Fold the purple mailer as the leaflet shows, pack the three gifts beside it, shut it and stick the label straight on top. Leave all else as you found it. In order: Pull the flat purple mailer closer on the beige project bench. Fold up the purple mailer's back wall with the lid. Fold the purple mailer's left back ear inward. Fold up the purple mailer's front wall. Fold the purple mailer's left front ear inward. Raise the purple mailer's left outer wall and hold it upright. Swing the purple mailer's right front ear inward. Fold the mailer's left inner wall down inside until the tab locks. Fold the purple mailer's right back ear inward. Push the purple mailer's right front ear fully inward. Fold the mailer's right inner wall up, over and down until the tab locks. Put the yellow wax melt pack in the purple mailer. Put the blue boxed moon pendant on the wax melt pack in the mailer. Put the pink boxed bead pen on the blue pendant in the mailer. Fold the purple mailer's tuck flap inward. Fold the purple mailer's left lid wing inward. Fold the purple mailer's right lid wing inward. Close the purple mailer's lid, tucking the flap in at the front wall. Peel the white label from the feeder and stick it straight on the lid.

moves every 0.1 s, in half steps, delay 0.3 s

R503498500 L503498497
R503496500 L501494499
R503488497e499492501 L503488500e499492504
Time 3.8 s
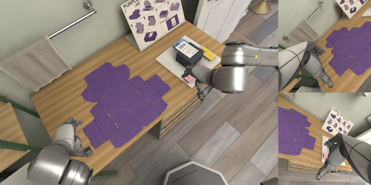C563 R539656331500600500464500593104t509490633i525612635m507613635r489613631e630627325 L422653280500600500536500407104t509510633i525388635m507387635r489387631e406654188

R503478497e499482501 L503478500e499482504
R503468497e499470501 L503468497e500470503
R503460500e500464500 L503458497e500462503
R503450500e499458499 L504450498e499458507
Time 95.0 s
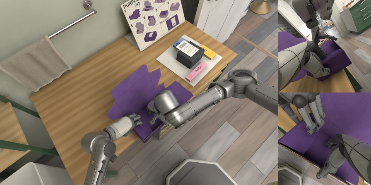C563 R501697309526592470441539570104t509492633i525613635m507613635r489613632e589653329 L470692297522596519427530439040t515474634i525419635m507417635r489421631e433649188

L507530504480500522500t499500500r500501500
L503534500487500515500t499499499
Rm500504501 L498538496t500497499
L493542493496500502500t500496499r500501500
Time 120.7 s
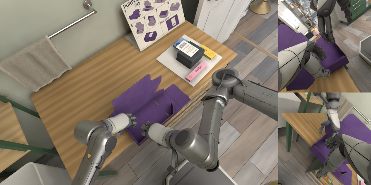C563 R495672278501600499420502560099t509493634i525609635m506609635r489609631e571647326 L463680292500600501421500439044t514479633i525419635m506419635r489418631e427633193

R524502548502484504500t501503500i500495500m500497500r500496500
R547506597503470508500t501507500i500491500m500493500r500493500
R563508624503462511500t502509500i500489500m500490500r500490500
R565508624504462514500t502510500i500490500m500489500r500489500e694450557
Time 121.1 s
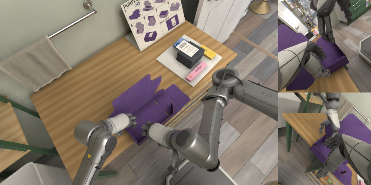C563 R497672280501600500418501557097t509494634i525607635m506608635r489608631e576646329 L463680292500600501421500439044t514479633i525419635m506419635r489418631e427633193

R560506622504462514500t502510500i500490500m500489500r500489500
R558508620504462514500t502510500i500490500m500489500r500489500 L504498501499500501500
R558510620502460513500t502511500i500489500m500490500r500489500 L518494525495500506500
R558514620504460514500t502510500i500495500m500490500r500494500 L535488554491500510500
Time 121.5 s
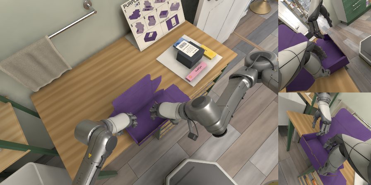C563 R509674306492600501406492533072t511506634i525593635m506595635r489595631e613637341 L463680293500600501421500439044t514479633i525419635m506419635r489418631e427633193

R554522616501456520500t501503500i500495500m500495500r500495500 L544488570489500515500
R548532605498456523500t500503500i500497500m500496500r500496500 L543496566489500515500
R530524574495468520500t500503500 L527504541493500510500
R515512540498482514500t500508499i500497499m500497499e496438510 L510510512
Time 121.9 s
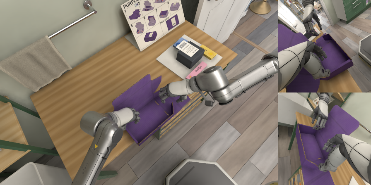C563 R520678329482598500402482503050t513517634i525584635m506583635r489585631e640621341 L469679301494600495421492439044t514479633i525419635m506419635r489418631e429632206

R505510515498488509500t500500501i500499500m500499500e477444514 L500514497
R504510514499490507500t500502500m500499500 L498516496
R499514518499492507500t500498501i500501501m500501501e439416520 L501518499e504508504
R502514518499492507500e412392523 L503518500e506508505
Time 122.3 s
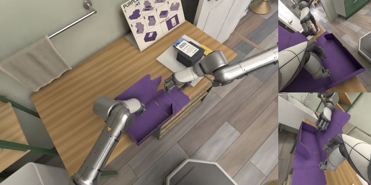C563 R524682340472596493405471486042t514522634i525580635m506581635r489582631e642607342 L472681307489599492422486439044t514479633i525419635m506419635r489418631e432632214

R510508522500490506500t500499500e410400516 L501518501
R514506521500488506500e431434508 L500516500
R514516526498482509500e438484509 L501526499
R514536553495470520500e434538513 L503548497
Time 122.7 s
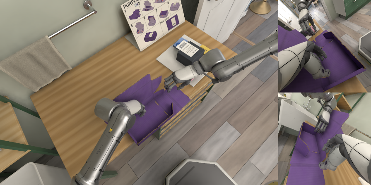C563 R524684345466594491408465481045t514520635i525581636m506581636r489582631e629588346 L472685308489599492422486439044t514479633i525419635m506419635r489418631e433634214

R506552573493462523500e428586513 L501564499e510520501
R483560579494468516500e425618508 L500560500e514530502
R454552569494482503500e424614501 L500542500e514528502
R440536543494494483500e420578493 L501532496
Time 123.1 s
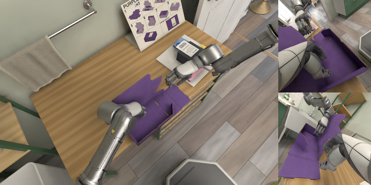C563 R526690355458589482418454465045t514520634i525581636m506581636r489582631e617593348 L473694307489599492422486439044t514479633i525419635m506419635r489418631e434638214

R443518513491502465500e420536493 L500526494
R454504488491506451500e427500494 L500524494
R465500473490506445500e427490494 L500520497
R467498470489504441500e424494485 L498520496t500500501i500498501m500499501
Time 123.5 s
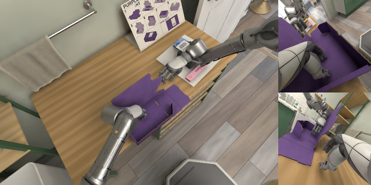C563 R516698365469591473417460461045t514520634i525581636m506581636r489582631e602608348 L473702308489599492422486439044t514479633i525419635m506419635r489418631e436643214

R472500474489504450500e427506485 L497518494497500503500m500498501
R484500485494502471500 Li500496502m500497501
Li500495502m500496501
hold
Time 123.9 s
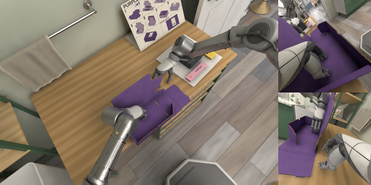C563 R511699360504594466407491465045t514520634i525581636m506581636r489582631e588606346 L473703308490599493422488439042t514480634i525422634m506421634r489418631e437643214

Li500494502m500496502
Li500493502
Lm501496502
R497500497 Li500492502
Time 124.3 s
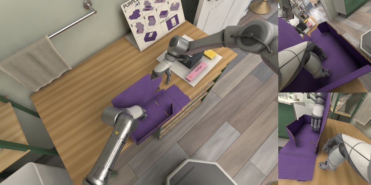C563 R511699359508593465406495465045t514520634i525581636m506581636r489582631e586606345 L473702308490599493422488439042t514479634i525422635m506420635r489418631e437643214

R494500497 Lm501496501
Li500491502
Lm500496501
Li500490501m500496501
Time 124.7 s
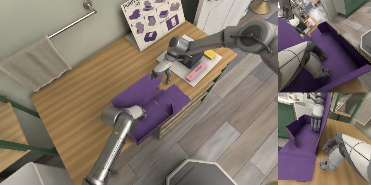C563 R510699359508593465406495465045t514520634i525581636m506581636r489582631e586606345 L473702308490599493422488439043t514480634i525421635m507419635r489418631e437643214

hold
R512500490502504504500 Li501489501
R531502472508506512500e577490516
R543500455517508523500e623492520
R541498446524508536500e642512513 Li500489501
